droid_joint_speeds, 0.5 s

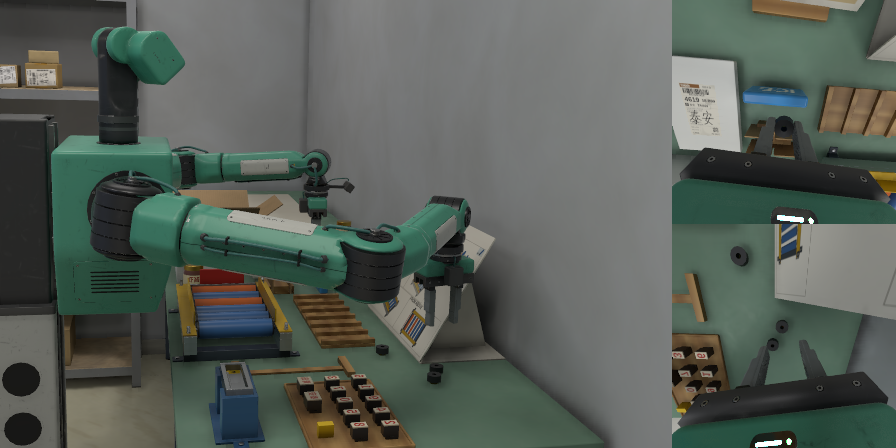R joints 82 26 -81 81 -98 94 -48, 673 -115 118, 1 1 -100, 98 21 1, 44. L joints 73 75 -68 95 -95 95 13, 547 534 141, 1 1 -100, -10 -99 -1, 25. Torso joints 608. Base. Camera 106 -1600 600, 22 96 -19, 97 -22 3

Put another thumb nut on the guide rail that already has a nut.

[-0.11, -0.01, -0.05, 0.01, -0.09, -0.09, 0.26, 0.60, -0.11, 0.26, 0.03, 0.74, 0.09, -0.07, 1.19, 0.99, 0.000, 0.000, 0.000, 0.000]
